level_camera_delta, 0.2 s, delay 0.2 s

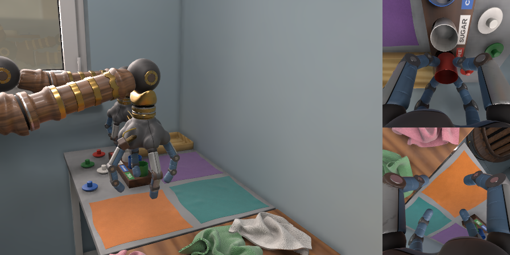R -111 402 799, 0 100 0, -46 0 89, 110, tips 0 -65 179, 65 0 178, 0 65 178, -64 0 179. L -272 469 1303, -11 97 21, -32 16 -93, 47, tips 0 34 178, 34 1 178, 0 -33 178, -33 0 178. Base. Camera 1341, 1 30 96, 100 -3 0

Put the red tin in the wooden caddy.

R500500500500500500501t500500500i500500500m500500500r500500500 L506505501500500499485t500494497i491500496m500509497r508500497
